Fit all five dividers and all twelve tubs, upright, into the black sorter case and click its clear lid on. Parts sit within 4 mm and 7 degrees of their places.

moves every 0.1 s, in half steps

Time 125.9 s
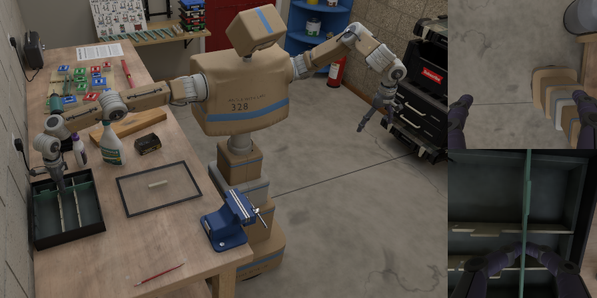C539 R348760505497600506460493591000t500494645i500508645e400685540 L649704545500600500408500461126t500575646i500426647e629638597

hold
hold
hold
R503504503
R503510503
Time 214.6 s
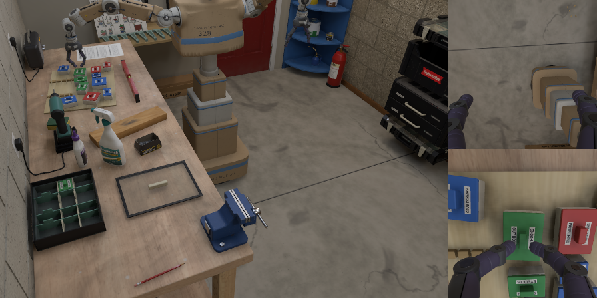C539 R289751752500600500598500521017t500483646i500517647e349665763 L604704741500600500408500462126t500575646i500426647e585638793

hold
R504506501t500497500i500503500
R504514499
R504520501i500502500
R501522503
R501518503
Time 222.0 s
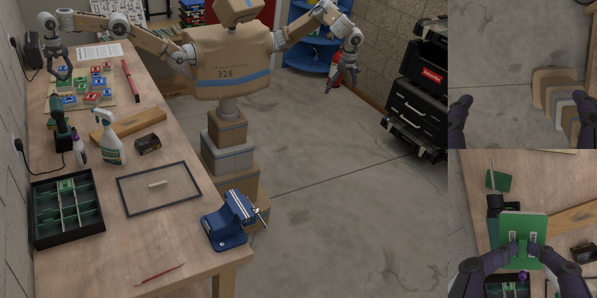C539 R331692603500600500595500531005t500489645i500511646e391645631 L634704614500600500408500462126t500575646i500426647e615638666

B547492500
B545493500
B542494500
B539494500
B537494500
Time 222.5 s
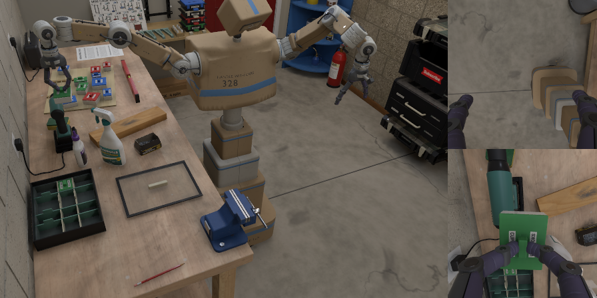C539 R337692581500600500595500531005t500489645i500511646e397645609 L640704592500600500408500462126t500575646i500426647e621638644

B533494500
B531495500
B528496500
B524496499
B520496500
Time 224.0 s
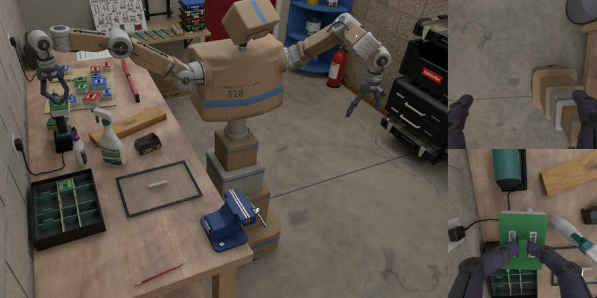C539 R342692559500600500595500531005t500489645i500511646e402645587 L645704570500600500408500462126t500575646i500426647e626638622

hold
hold
R507506492
R515518478500498500500
R524532458
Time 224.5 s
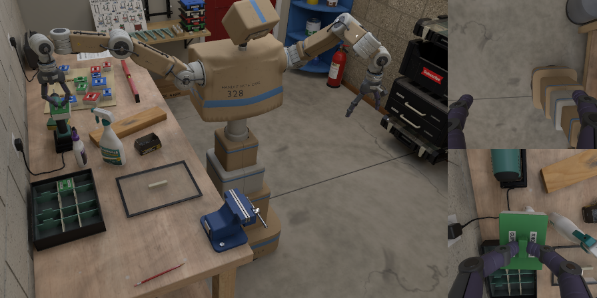C539 R343695556500600500595500532005t500489645i500511646e403644586 L645704570500600500408500462126t500575646i500426647e626638622

R530544441500498500500
R539558423498496499500
R545568412498494499500
R546572408497494501500
R546572408497496501500
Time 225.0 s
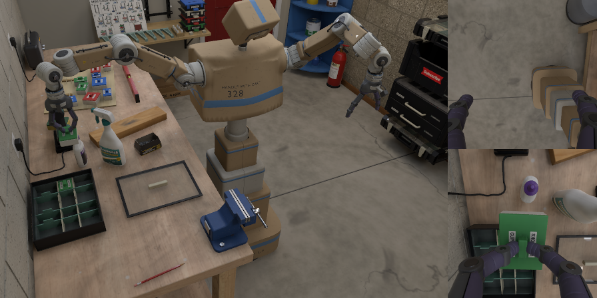C539 R354712534500600501594500535005t500489645i500511646e408645574 L645704570500600500408500462126t500575646i500426647e626638622

R546572410496496499500
R546576410496496499500
R546578408498494499500
R546576408498494499500
R541568417
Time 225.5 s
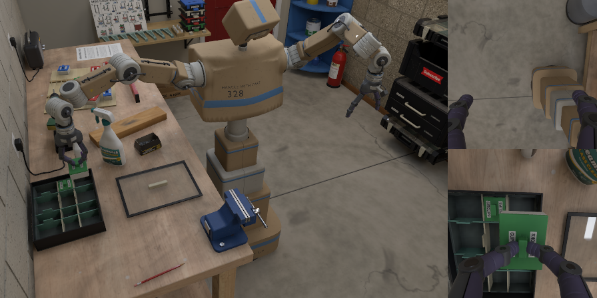C539 R365732511501600501592499539005t500489645i500511646e411656560 L645704570500600500408500462126t500575646i500426647e626638622

R534558431496496501500
R523546455
R515534478
R507516492
hold
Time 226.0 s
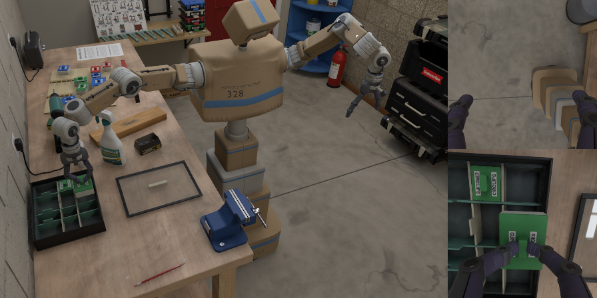C539 R370743502500600499591500541005t500489645i500511646e412666553 L645704570500600500408500462126t500575646i500426647e626637622

hold
hold
R497500508
R494504511500502500500
R495508509
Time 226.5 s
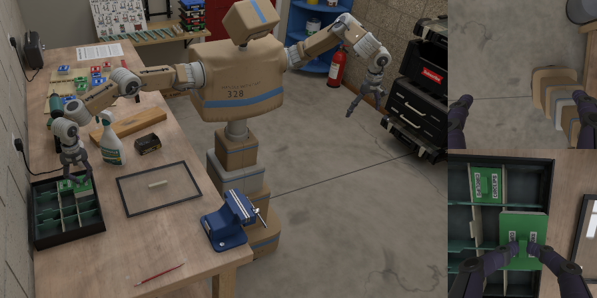C539 R369744503501600499592500540005t500489645i500511646e411667553 L645704570500600500408500462126t500575646i500426647e626637622

R500510506t500522488i500468480
R502518505
R502524505
R502532505
R502536505
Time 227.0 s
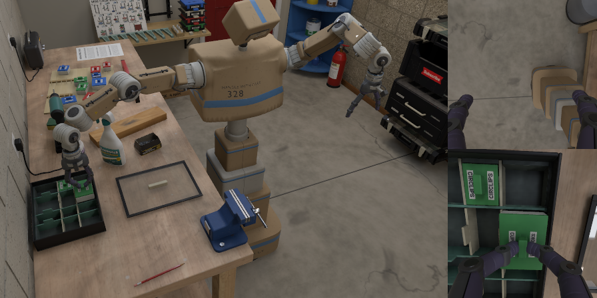C539 R369751503501600499592500540005t500489645i500511646e410671553 L645704570500600500408500462126t500575646i500426647e626637622

R502534505
R501530503
R503522503
R503512503
R503502503
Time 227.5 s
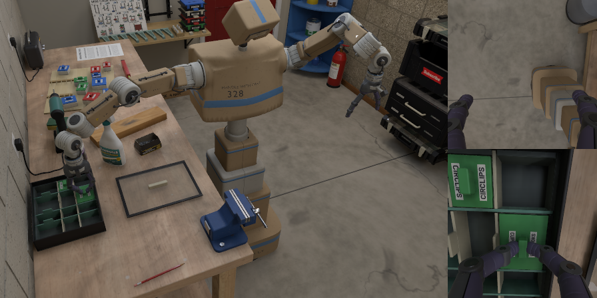C539 R369758503501600499592500540005t500489645i500511646e410675552 L645704570500600500408500462126t500575646i500426647e626637622

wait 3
Rt500511495i500482492
Rt500499500i500499500
Rt500498500i500502500
Rt500496500i500504500
hold
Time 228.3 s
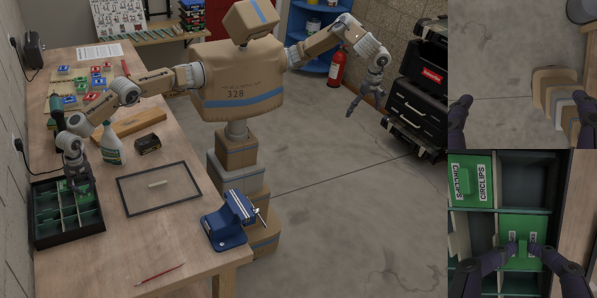C539 R369758503501600499592500540011t500486645i500513646e410676552 L645704570500600500408500462126t500575646i500426647e626637622

Rt500498500
hold
Rt500498500
R502488505i500502500
R502472505
R498448510t500500501
R493426525t500500501i500501501
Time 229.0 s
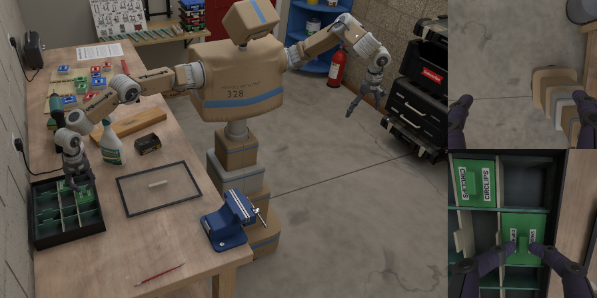C539 R368753503501600499592500540016t500483645i500516646e410672553 L645704570500600500408500462126t500575646i500426647e626637622

R485410546
R475400568502498501500t500499500
R468394582
R465390589
R466392588
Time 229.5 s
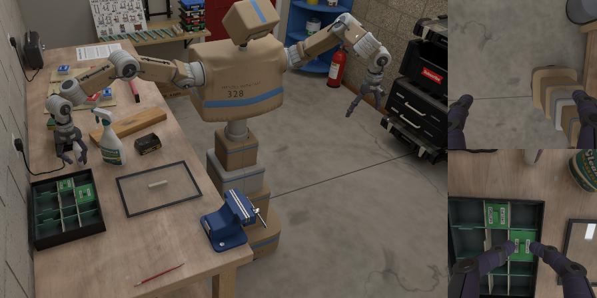C539 R361729519500600498591500541017t500483646i500516647e410652564 L645704570500600500408500462126t500575646i500426647e626637622

R466392588
R467398584503498499500
R470408576
R475424561e486492533
R484446543e488500521
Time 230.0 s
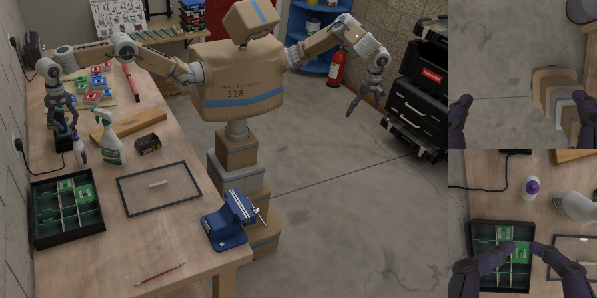C539 R352705538501600499591500541017t500483646i500516647e408643576 L645704570500600500408500462126t500575646i500426647e626638622

R490468526e492504510
R497484514e497504501
Re499502497
hold
hold
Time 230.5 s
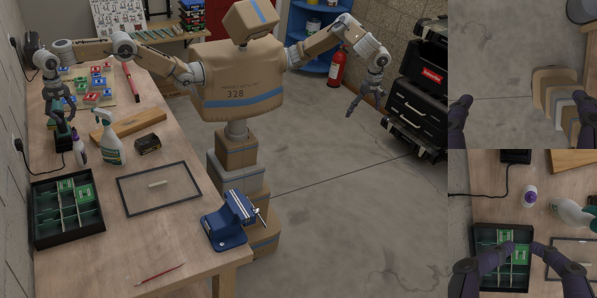C539 R351701541501600500591499541017t500483646i500516647e407643578 L645704570500600500408500462126t500575646i500426647e626638622

hold
B498500500
B491500500
B481501500
B470501500
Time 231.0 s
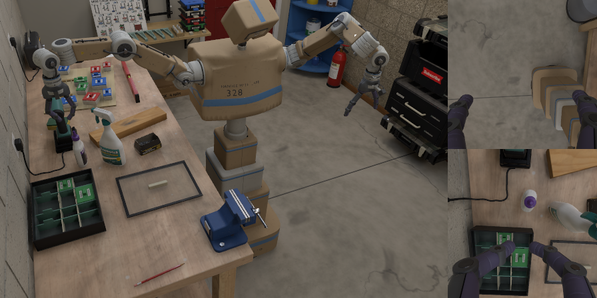C539 R349701545501600500591499541017t500483646i500516647e405643582 L643705574500600501408500462126t500575646i500426647e625637626

B460501500
B451501500
R501498503 B444502500
B437502500
B433503500
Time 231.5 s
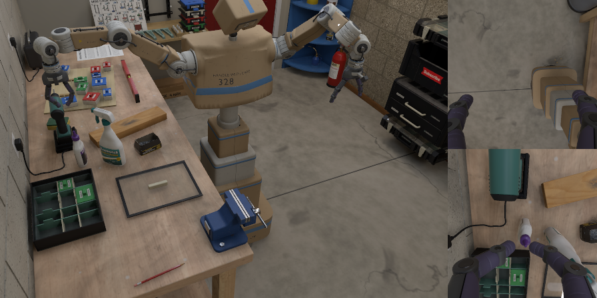C539 R340701571501600500591499541017t500483646i500516647e397643605 L634705601500600500408500462126t500575646i500426647e616637649

B428503500
B427503499
B428502499
B428502500
B432502500
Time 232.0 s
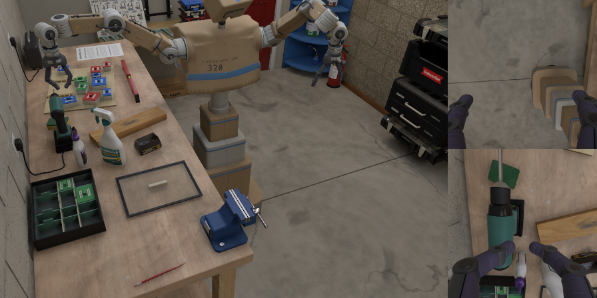C539 R326701606501600500591499541017t500483646i500516647e384643640 L620704635500600500408500462126t500575646i500426647e602638683

B438502500
B444502500
B451502500
B460501500
B471501500
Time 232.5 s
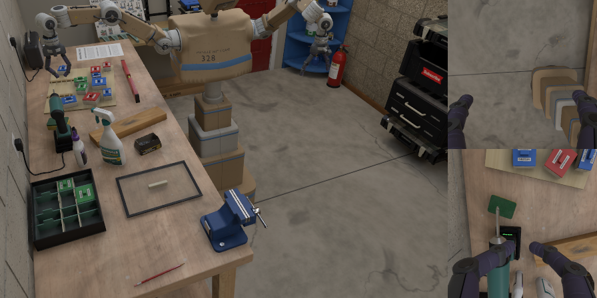C539 R318701630501600500591499541017t500483646i500516647e374643665 L612704659500600500408500462126t500575646i500426647e593638708

B481501500
B492500500
hold
hold
hold
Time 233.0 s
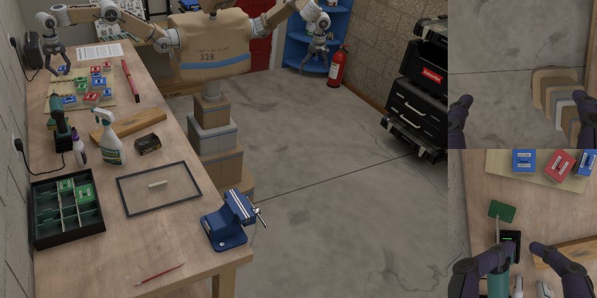C539 R317701632501600500591499541017t500483646i500516647e372643670 L611705661500600500408500462126t500575646i500426647e591638713

hold
hold
hold
hold
R509506516t500494500i500506500
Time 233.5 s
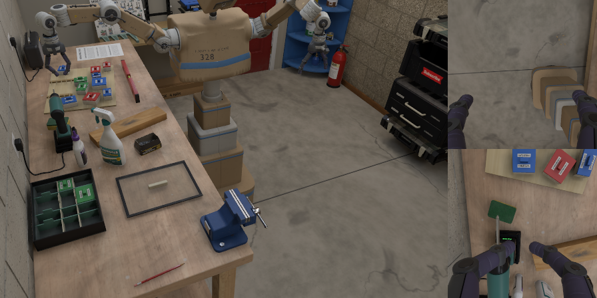C539 R316701633501600500591499541018t500482646i500517647e372643670 L610704662500600500408500462126t500575646i500426647e591638713

R516518531t500491500i500510500
R525536554t500492500
R530552570
R528572587500498500500
R517584594
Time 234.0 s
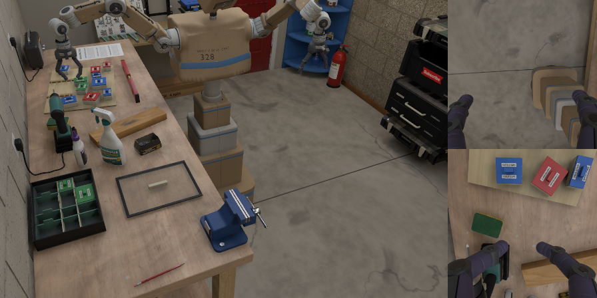C539 R322715649501600499591500542036t500473646i500526647e380635672 L611704662500600500408500462126t500575646i500426647e591638713

R493594593
R471600592
R446598578
R430592564501498503500
R423582548
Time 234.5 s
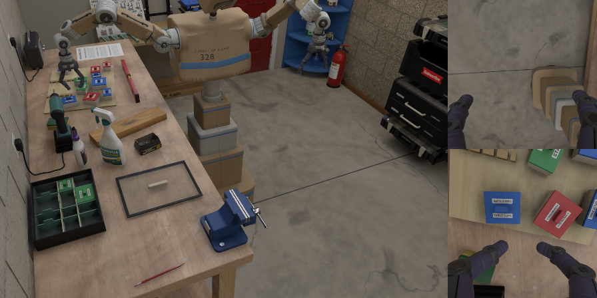C539 R310741668501600500590499543037t500473646i500526647e368646675 L610704662500600500408500462126t500575646i500426647e591638713

R426566534
R443550522
R462534512
R481516506
hold
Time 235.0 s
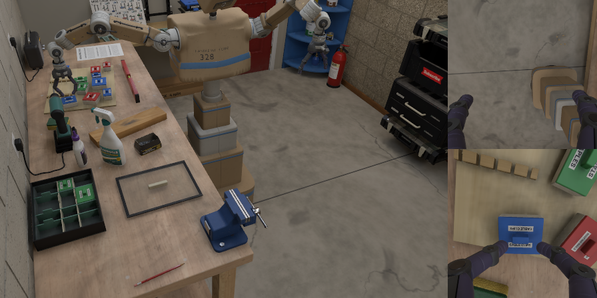C539 R299751672501600500590499543037t500473646i500526647e358661681 L610704662500600500408500462126t500575646i500426647e591638713

hold
hold
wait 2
R499496502
hold
hold
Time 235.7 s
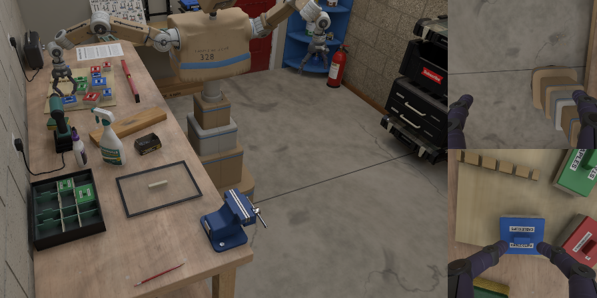C539 R299751672500600500590500543037t500473646i500526647e358661681 L610704662500600500408500462126t500575646i500426647e591638713

hold
R500512500500498500500
R500526500
R500530500
R501520503
R503510503
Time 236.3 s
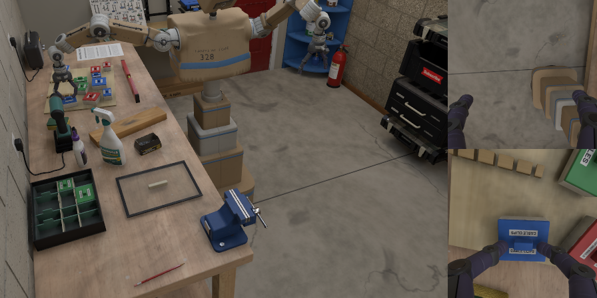C539 R299756671500600500590500544037t500473646i500526647e356665680 L610704662500600500408500462126t500575646i500426647e591638713

hold
R501498503
hold
Rt500505500i500495500
hold
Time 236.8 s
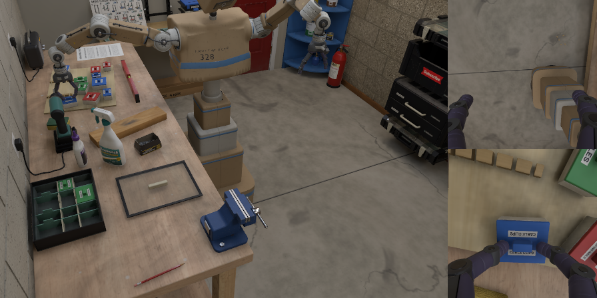C539 R299757671500600500590500544032t500476646i500525647e356665680 L610704662500600500408500462126t500575646i500426647e591638713

Rt500505500i500495500
Rt500505500i500495500
Rt500505500i500495500
Rt500499500i500495500
Rt500504499i500494498
Rt500513495i500481493
Rt500522490i500471485
Rt500524489i500467483
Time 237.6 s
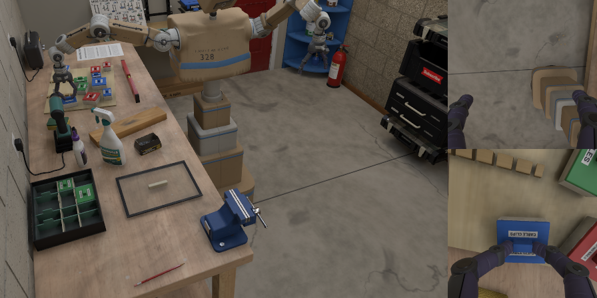C539 R299757671500600500590500544020t500482645i500518646e356665680 L610704662500600500408500462126t500575646i500426647e591638713

R501494503
R501482503
R501464503
R501438503
R503416503
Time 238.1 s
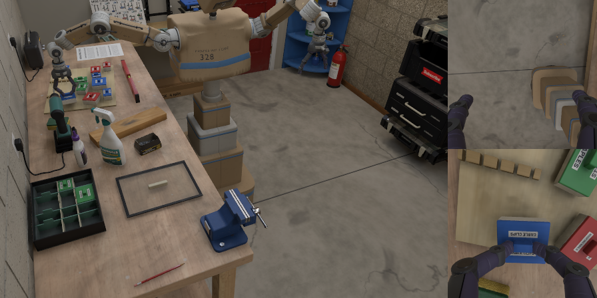C539 R299749671500600500590500544019t500482645i500518646e358661680 L610704662500600500408500462126t500575646i500426647e591638713

R501392504
R501380503
R502380501500498500500
R504386495498492499500
R511400481499476497500
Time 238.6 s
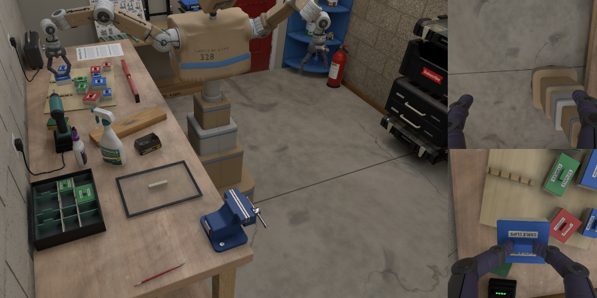C539 R299720670500600500588500547019t500482645i500518646e363649684 L610704662500600500408500462126t500575646i500426647e591638713

R520412463501458498500
R528412446500440500500
R534404436500428500500e505494491
R532412441498432499500e498504493
R527426450499442497500
